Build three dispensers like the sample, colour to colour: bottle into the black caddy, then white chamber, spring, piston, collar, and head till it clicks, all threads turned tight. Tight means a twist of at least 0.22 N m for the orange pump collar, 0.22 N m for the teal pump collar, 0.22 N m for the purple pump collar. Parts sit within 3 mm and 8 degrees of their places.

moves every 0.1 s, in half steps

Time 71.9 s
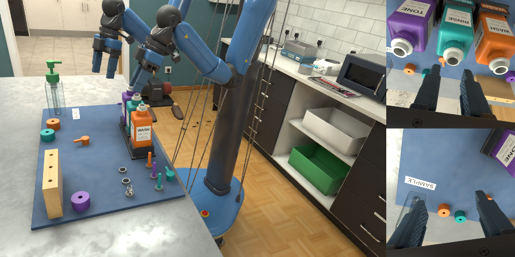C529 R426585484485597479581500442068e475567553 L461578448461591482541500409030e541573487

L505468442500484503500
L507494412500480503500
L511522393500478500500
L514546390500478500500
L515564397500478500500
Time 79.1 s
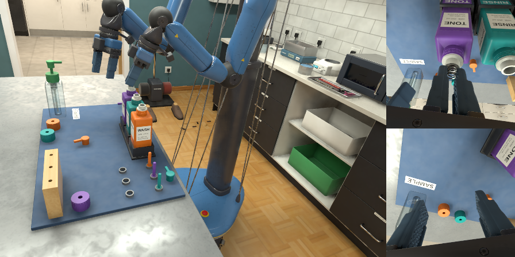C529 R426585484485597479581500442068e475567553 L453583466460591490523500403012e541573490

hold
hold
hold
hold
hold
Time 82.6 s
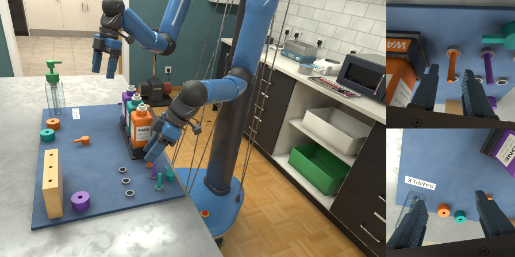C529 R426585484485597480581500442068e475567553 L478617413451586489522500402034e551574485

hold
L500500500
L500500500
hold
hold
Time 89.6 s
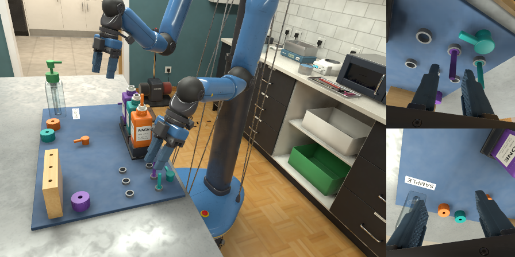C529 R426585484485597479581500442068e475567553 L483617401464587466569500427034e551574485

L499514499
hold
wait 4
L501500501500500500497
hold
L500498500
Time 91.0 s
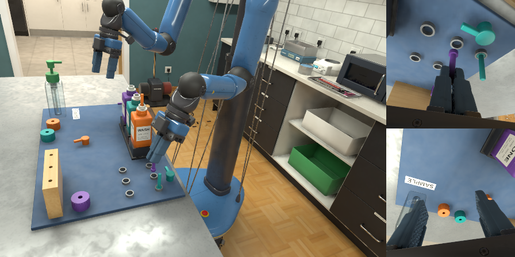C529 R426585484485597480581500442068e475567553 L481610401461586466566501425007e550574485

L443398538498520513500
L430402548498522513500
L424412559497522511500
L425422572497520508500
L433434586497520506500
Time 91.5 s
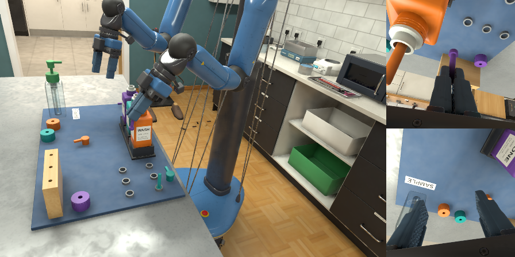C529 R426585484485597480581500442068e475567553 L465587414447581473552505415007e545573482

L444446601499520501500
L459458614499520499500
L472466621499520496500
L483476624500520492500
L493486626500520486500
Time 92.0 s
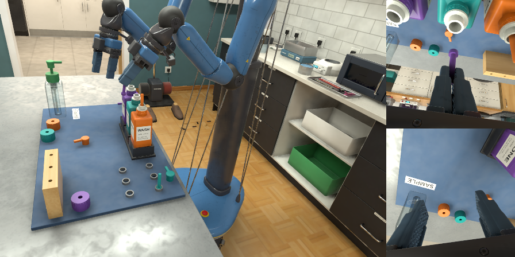C529 R426585484485597480581500442068e475567553 L453573447445581482534502406007e542573487

L500494613502518484500
L504500588502514487500
L503502552502510490500
L502504520
hold
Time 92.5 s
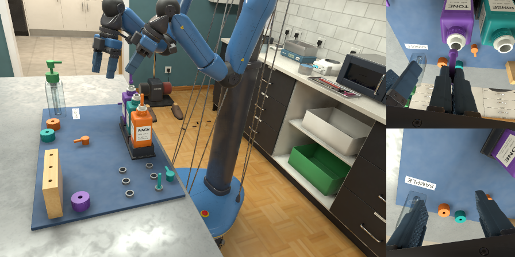C529 R426585484485597479581500442068e475567553 L453573467451587488523500403007e541573490

hold
L500500500
hold
hold
hold
hold
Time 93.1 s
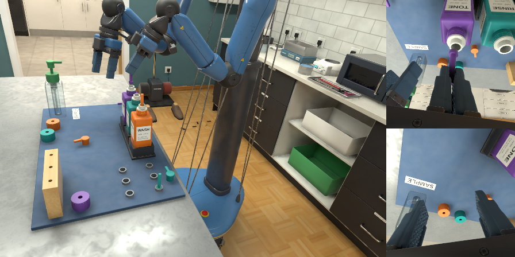C529 R426585484485597479581500442068e475567553 L453573467451587488523500403007e541573490

L501502499
L503506497
L503508497
L501510499
L503510500
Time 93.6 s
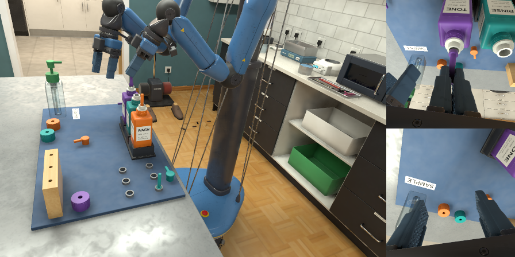C529 R426585484485597479581500442068e475567553 L453575466451587489523500403007e542574490

L501510501
L500510500
L500512500
L500512500
L500510500
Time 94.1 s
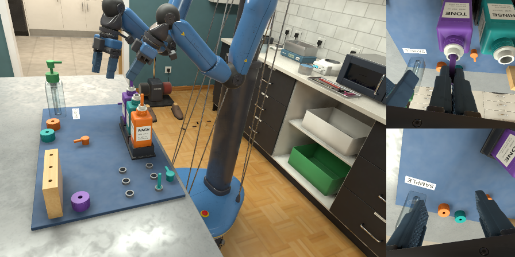C529 R426585484485597479581500442068e475567553 L453578466451587489523500403007e544574491

L500510500
L501510501
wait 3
L500500500500500500521
hold
hold
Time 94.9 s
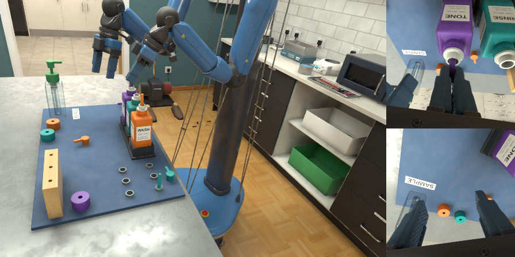C529 R426585484485597479581500442068e475567553 L453580466451587489523500403007e545574491

hold
hold
hold
hold
hold
L500474500
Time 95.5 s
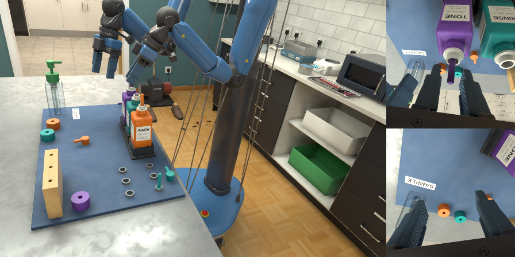C529 R426585484485597479581500442068e475567553 L453580466451587489523500403028e545574491

L503452497500496500506
L516446479500490497500
L535456458500484497500
L558478433500480497500
L575504414500478494500
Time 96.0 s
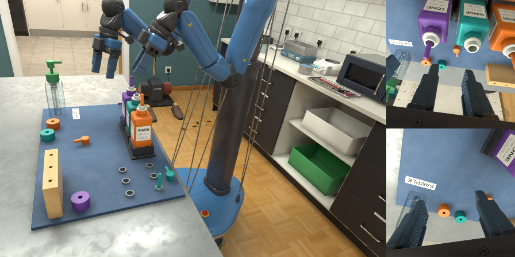C529 R425585484485597479581500442068e475567553 L463570455455588483535500406034e541573488

L583526407500478494500
L577542407500478494500
L568554407502476496500
L560562406500474497500
L547566402499474499500
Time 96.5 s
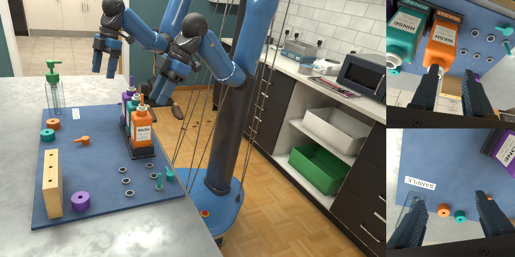C529 R426585484485597479581500442068e475567553 L482583429463589475555499417034e551575489

L537568398499474499500
L531568393497474500500
L523568392496472501500
L516570393497472503500
L512570400497474503500
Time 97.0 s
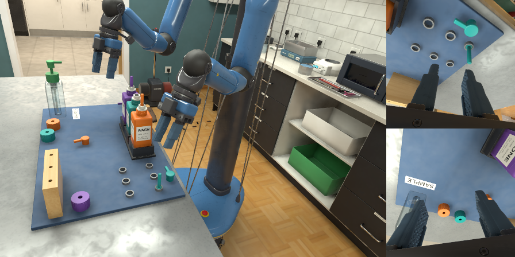C529 R426585484485597479581500442068e475567553 L488599403469589466572499431034e550574484

L510556418499480501500
L508540442499484501500
L502520470
L500506492
hold
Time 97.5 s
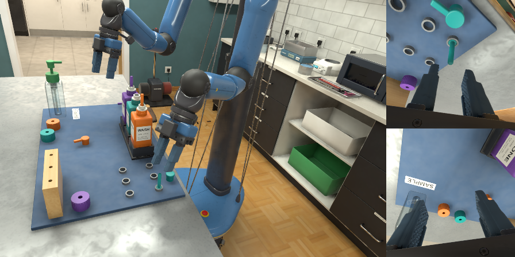C529 R426585484485597480581500442068e475567553 L490609390472588462580500440034e547573479

hold
hold
hold
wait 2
L497516500497500503500
L493532498496500504500
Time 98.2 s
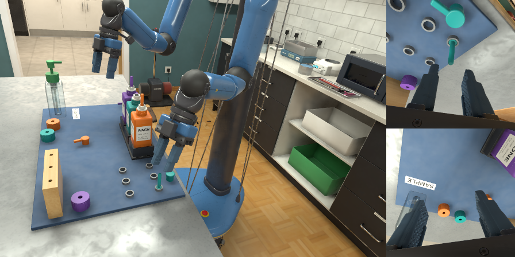C529 R426585484485597480581500442068e475567553 L490609390472588462580499440034e548573479

L493538496496500504500
L494534494499500501472
L497524494
L499512499
L500506500
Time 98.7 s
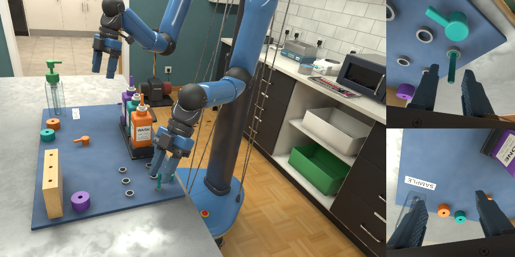C529 R426585484485597480581500442068e475567553 L488618389470587460580500440033e548573480

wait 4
L500498500500500500497
hold
hold
L501500501
L501496501
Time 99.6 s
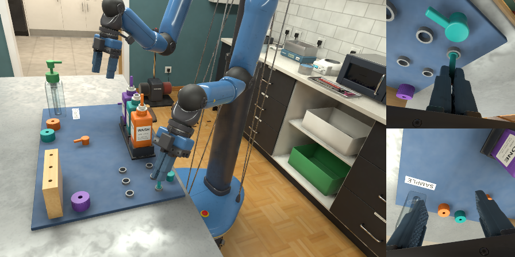C529 R426585484485597479581500442068e475567553 L488618389470587460580500440008e548573480

L499472501499502501500
L493444507497506503500
L474418528496514504500
L454404553494520506500
L441404571493524507500
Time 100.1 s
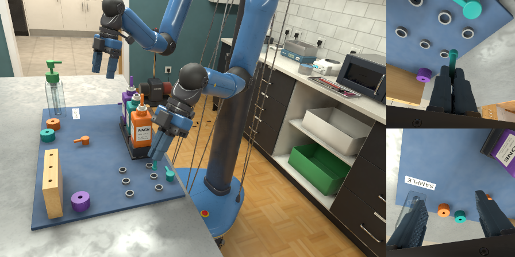C529 R426585484485597480581500442068e475567553 L483601395464584460574500433008e548573481

L432410579494524508500
L429416585496524507500
L430422589496524504500
L436430598499524501500
L445438608501526499500
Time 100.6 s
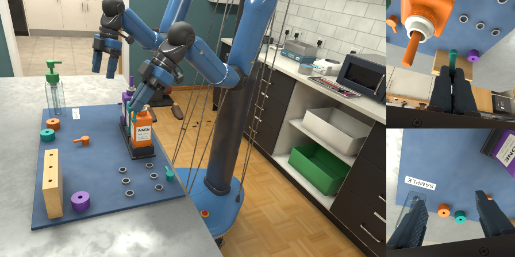C529 R426585484485597480581500442068e475567553 L465579418452581466557500418008e544573483

L464454621506526494500
L483472627507524490500
L499490609507520487500
L507502579506514489500
L506504541504508493500
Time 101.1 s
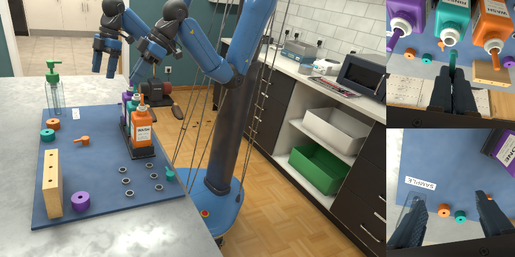C529 R426585484485597479581500442068e475567553 L461573447454586479541500409008e543573487

hold
hold
hold
L499500501
hold
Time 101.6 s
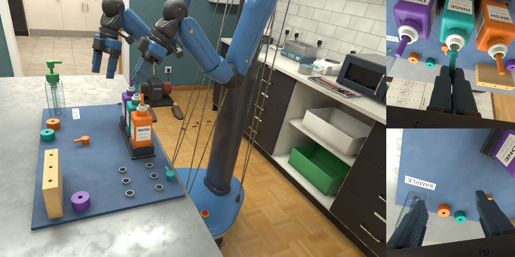C529 R426585484485597480581500442068e475567553 L461573449454587481539500408008e542573487

hold
hold
hold
L503504500
L504508499
L503510500
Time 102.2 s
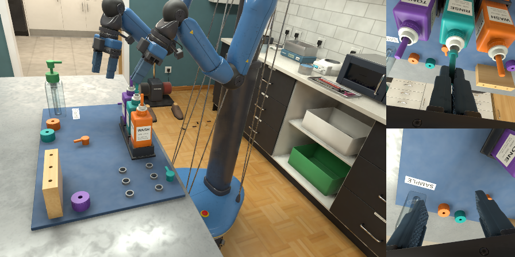C529 R426585484485597480581500442068e475567553 L461574449454587481539500408008e543574488

L500510500
L500512500
L503512500
L503512500
L500510500
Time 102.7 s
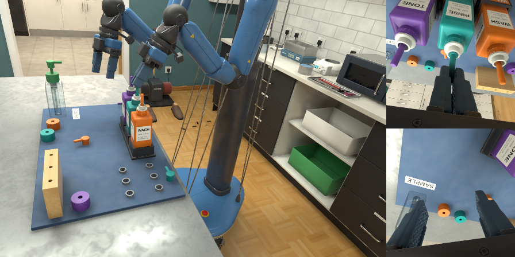C529 R426585484485597479581500442068e475567553 L462577449454587481539500408008e546574489

L500510500
L500510500
L500510500
L500508500
hold
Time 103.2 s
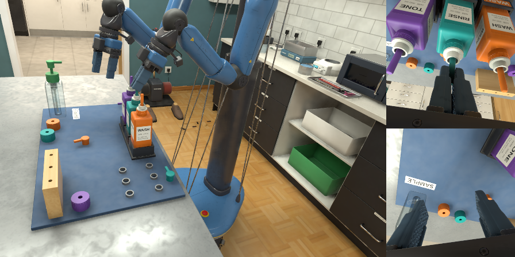C529 R426585484485597479581500442068e475567553 L461580449454587481539500408008e547574490

hold
L501500501
hold
L500500500500500500520
hold
hold
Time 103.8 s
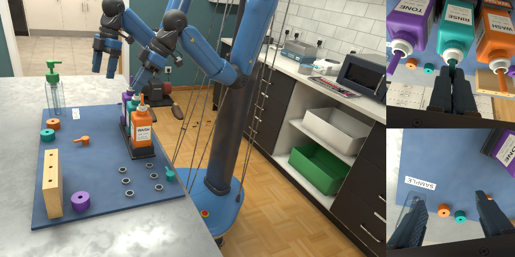C529 R426585484485597479581500442068e475567553 L462580449454587481539500408007e547574490

hold
hold
hold
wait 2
R476500521500506500500 L500476500
R452498540500514500500 L500452497500498500536
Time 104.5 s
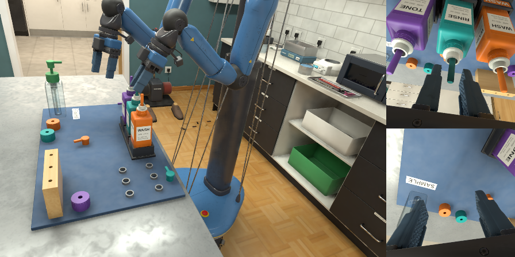C529 R424585486485597480580500440068e474567554 L462578448454587481539500408028e546574489

R442498547500518500500 L493448479500494500500
R447500543500516500500 L487460454500492500500
R467500526500510500500 L482486420500490500500
L480514395500488500500
R501500499 L481540388501488499500
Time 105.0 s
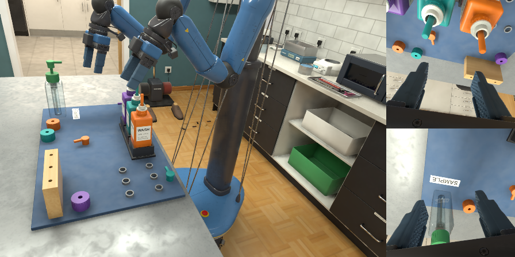C529 R413585494483597481573500432068e471567556 L458571436456587478545500411062e535571480

L481558391501488499500
L481568399501488499500
L481574405501488499500
L479576406499488499500
L478574402499488499500
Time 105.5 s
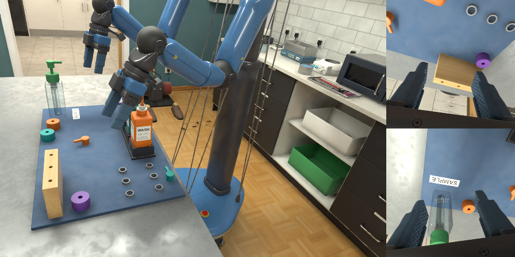C529 R413585494483597481573500432068e471567556 L453588407460588475555501417064e530567470

L479574401499486499500
L481572399497486500500
L481574402497486500500
L481572408500486500500
L483558428500490500500
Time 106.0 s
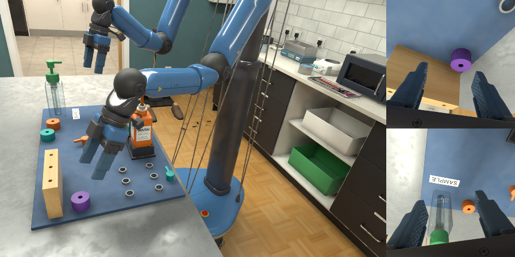C529 R413585494483597481573500432068e471567556 L447608380464588470565500424064e521557455

L488540450497492500500
L496520476
hold
hold
hold
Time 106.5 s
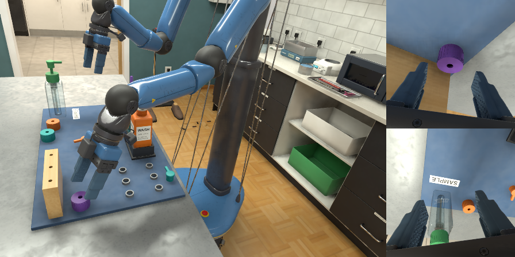C529 R413585494483597482573500432068e471567556 L445615371466588468569500427064e518552449

hold
hold
hold
L500500500
L499502499
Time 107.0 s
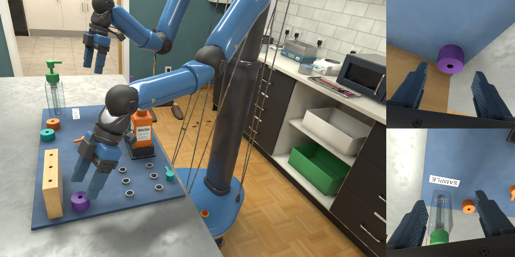C529 R413585494483597482573500432068e471567556 L445615371466588467569500427064e518552450

hold
hold
hold
L497508500499500501500
L496516498498500504500
L493526496498500504500
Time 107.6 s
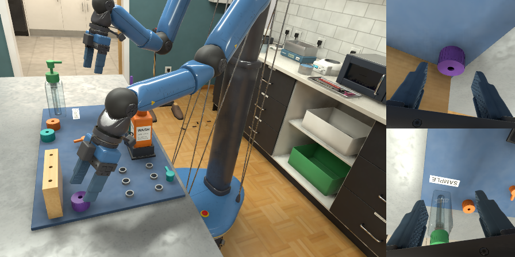C529 R413585494483597481573500432068e471567556 L444617371465588467569500427064e517551449

L493534493497500503500
L492530494
L494522497500500500472
L497514497
L500510500
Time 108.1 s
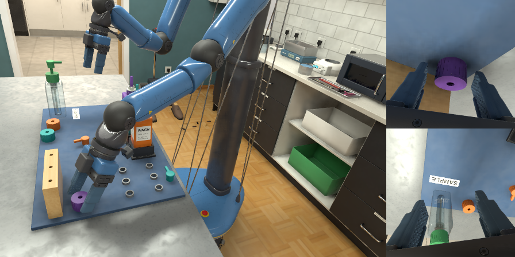C529 R413585494483597482573500432068e471567556 L443625369464587466569500427064e514547446

hold
hold
hold
hold
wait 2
L500472503500504500500
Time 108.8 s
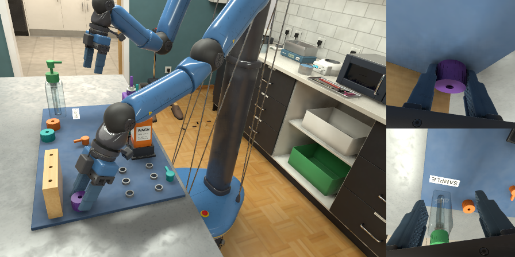C529 R413585494483597482573500432068e471567556 L443625369464587466568500427040e514547445

L503442509501506499500
L506428530501510499500
L507422554503514497500
L511422575503518497500
L511422595503518497500
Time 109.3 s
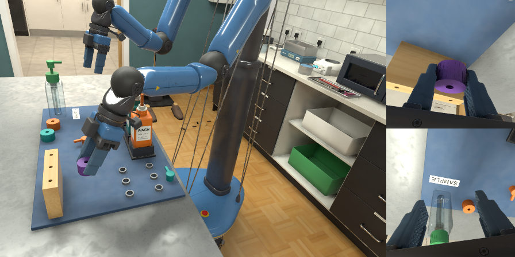C529 R413585494483597482573500432068e471567556 L445604382462588472559500419040e521557455

L513426612504518499500
L513430618504518499500
L514430619503518500500
L513430618503518500500
L512430616501518501500
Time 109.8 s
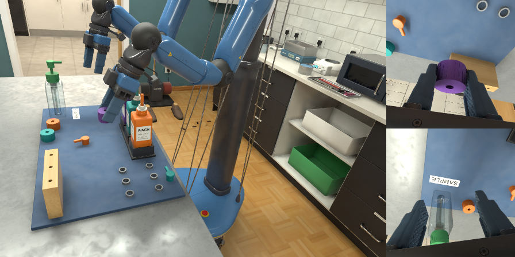C529 R413585494483597482573500432068e471567556 L449585414458588480545502411040e529567470

L510430618500516500500
L512432619500514500500
L512436622499514501500
L510446626499514501500
L511460630499514501500
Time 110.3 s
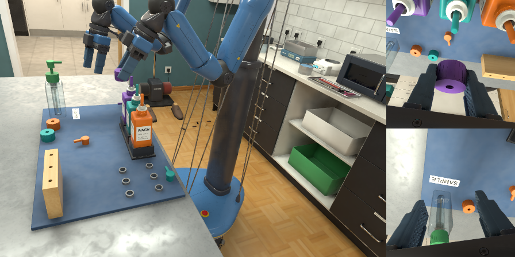C529 R413585494483597482573500432068e471567556 L452569443454587484534500406040e532570481

L512482622501514501500
L509510602501516501500
L506534572500514500500
L504552535500508500500
L501548510
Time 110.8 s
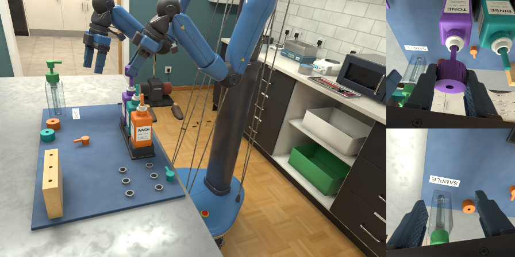C529 R413585494483597481573500432068e471567556 L454574467452587489523500403040e541573490

L500526500
hold
hold
hold
hold
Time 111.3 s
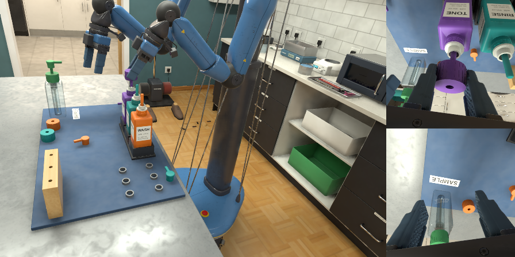C529 R413585494483597481573500432068e471567556 L454576466452587489523500403040e543574491

hold
hold
L500504500
L503508500
L503510500499500501500
L500510500
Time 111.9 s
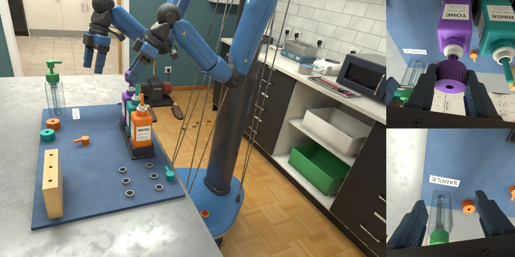C529 R413585494483597481573500432068e471567556 L454578466452587488523500403040e545574491

L500510500
L500510500
L503512500
L501512501
L500510500
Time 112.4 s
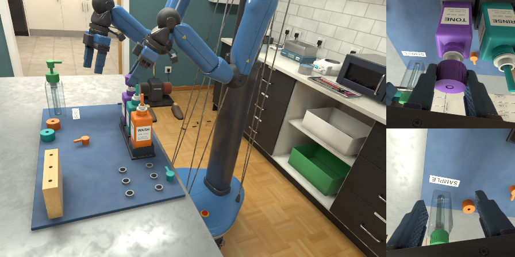C529 R413585494483597482573500432068e471567556 L454581466452587488523500403040e547574492

L500510500
L500510500
L500510500
L500510500
L500510500
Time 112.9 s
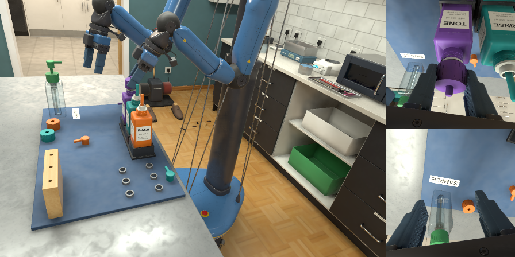C529 R413585494483597481573500432068e471567556 L454584466451587488523500403040e548574492

L501512501
L501510501
hold
L500500500
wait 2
L500500500500500500516
hold
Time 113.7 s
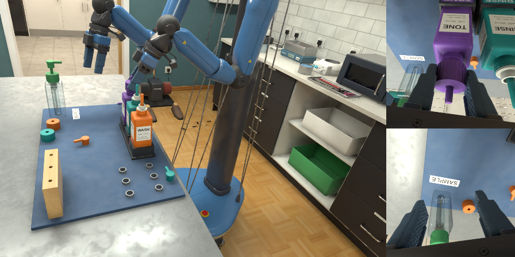C529 R413585494483597481573500432068e471567556 L454586466452587488523500403040e549575493

hold
hold
hold
hold
R495512477497504503496 L501472499501498499500
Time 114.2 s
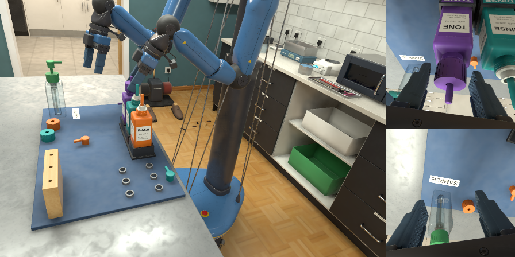C529 R413585494482597481573500432068e471567556 L454586466452587488523500403056e549575493

R487530452497508506500 L506444497503496500500
R479548423494512508500 L527434482507486502500
R474560403493514510500 L553442460508476500500
R468566395491516511500 L579466435507468499500
R461566396491516514500 L597492416506464497500
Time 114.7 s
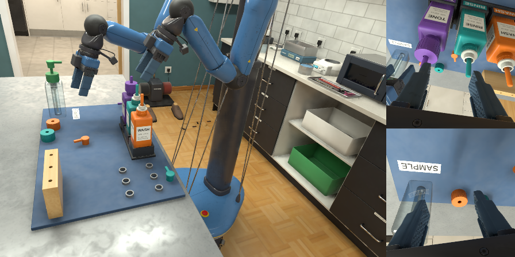C529 R406601470472594479564502423064e469563547 L467572456454587484542506409056e547574490

R450568410490516515500 L600514407503462494500
R438566427488516514500 L595526406500462494500
R436556453488512511500 L595532406499460493500
R444540476490508507500 L597532404499458493500
R465520492493504504500 L600532404499458493500
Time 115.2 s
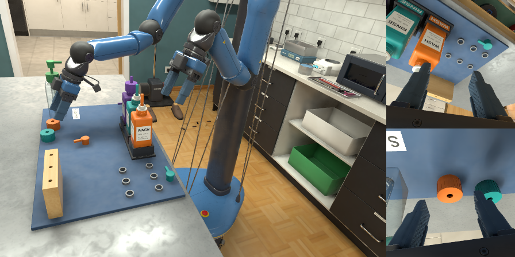C529 R391615456462589475555500416064e461552535 L494579430467590471572504431056e556575493

R487504498 L600532404499460493500
L585528421499466493500
L563522442497474494500
L535512467499486496500
hold
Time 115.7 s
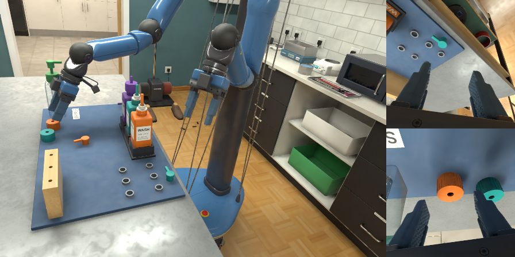C529 R391615456461588475555500416064e460552535 L510584414478591464586500449056e557575493

hold
R499500501
hold
hold
L503500500
